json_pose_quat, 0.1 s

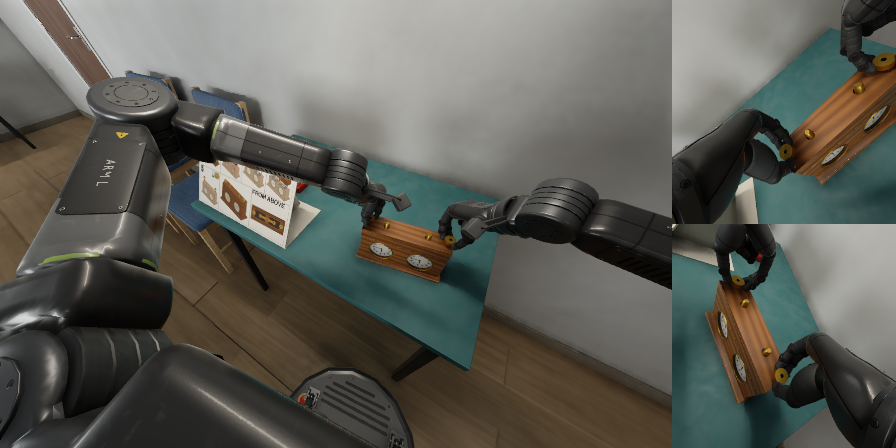R 488 -85 921, 0 -1 -100, 79 61 -1, 17, tips 15 30 124, 24 62 125, 6 63 125, -10 41 57, -22 41 52. L 484 111 920, 0 0 -100, -98 18 0, 17, tips 15 -30 124, 24 -63 125, 6 -63 125, -10 -41 57, -22 -41 52. Base. Camera 98 32 1351, 59 27 -76, 39 -92 -3
{"right": {"position": [0.488, -0.085, 0.921], "rotation": [0.001, 0.440, 0.898, -0.004], "gripper": 0.017, "thumb": [0.015, 0.030, 0.124], "index": [0.024, 0.062, 0.125], "middle": [0.006, 0.063, 0.125], "ring": [-0.010, 0.041, 0.057], "little": [-0.022, 0.041, 0.052]}, "left": {"position": [0.484, 0.111, 0.920], "rotation": [0.001, 0.640, -0.768, -0.001], "gripper": 0.017, "thumb": [0.015, -0.030, 0.124], "index": [0.024, -0.063, 0.125], "middle": [0.006, -0.063, 0.125], "ring": [-0.010, -0.041, 0.057], "little": [-0.022, -0.041, 0.052]}, "base": [0.000, 0.000, 0.000]}

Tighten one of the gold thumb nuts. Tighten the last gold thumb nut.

{"right": {"rotation": [0.002, 0.592, 0.806, -0.003], "gripper": 0.003, "thumb": [0.017, 0.050, 0.117], "index": [0.022, 0.051, 0.122], "middle": [0.006, 0.054, 0.122], "ring": [-0.011, 0.042, 0.057], "little": [-0.022, 0.042, 0.051]}, "left": {"position": [0.484, 0.111, 0.921], "rotation": [0.002, 0.495, -0.869, 0.001], "gripper": 0.003, "thumb": [0.016, -0.045, 0.119], "index": [0.022, -0.054, 0.122], "middle": [0.006, -0.055, 0.122], "little": [-0.021, -0.041, 0.052]}}
